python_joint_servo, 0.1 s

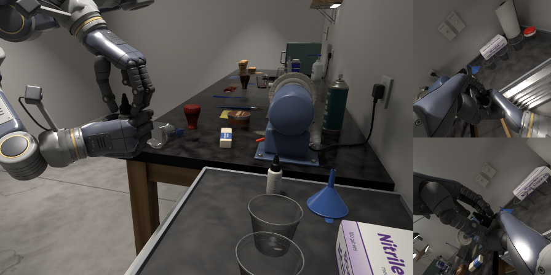R joints -86 72 126 97 46 -72 -36, 474 128 179, 23 97 8, 97 -23 7, 0, tips 21 55 116, 20 40 74, 5 36 71, -10 32 67, -19 27 79. L joints 30 105 -89 114 66 -83 87, 460 67 212, 2 2 -100, -100 -2 -2, 31, tips 15 -24 124, 24 -70 126, 6 -69 125, -10 -41 60, -22 -40 54. Torso joints 641. Camera 754 -383 342, -27 90 -35, 96 29 0
right.servo_j([-1.496, 1.249, 2.196, 1.688, 0.801, -1.251, -0.632])
right.gripper.move(0.000)
right.move_thumb(0.021, 0.055, 0.116)
right.move_index(0.020, 0.040, 0.074)
right.move_middle(0.005, 0.036, 0.071)
right.move_ring(-0.010, 0.032, 0.067)
right.move_little(-0.019, 0.027, 0.079)
left.servo_j([0.532, 1.835, -1.552, 1.982, 1.147, -1.447, 1.526])
left.gripper.move(0.031)
left.move_thumb(0.015, -0.024, 0.124)
left.move_index(0.024, -0.070, 0.126)
left.move_middle(0.006, -0.069, 0.125)
left.move_ring(-0.010, -0.041, 0.060)
left.move_little(-0.022, -0.040, 0.054)
torso.move(0.641)

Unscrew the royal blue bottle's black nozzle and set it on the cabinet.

right.servo_j([-1.495, 1.249, 2.196, 1.688, 0.799, -1.251, -0.631])
right.move_thumb(0.021, 0.060, 0.113)
right.move_index(0.020, 0.038, 0.070)
right.move_middle(0.006, 0.036, 0.067)
right.move_ring(-0.011, 0.035, 0.064)
right.move_little(-0.017, 0.027, 0.079)
left.servo_j([0.697, 1.785, -1.511, 1.996, 1.215, -1.176, 1.040])
left.gripper.move(0.033)
left.move_thumb(0.015, -0.023, 0.124)
left.move_index(0.024, -0.071, 0.126)
left.move_middle(0.007, -0.070, 0.126)
left.move_ring(-0.010, -0.039, 0.063)
left.move_little(-0.021, -0.039, 0.057)
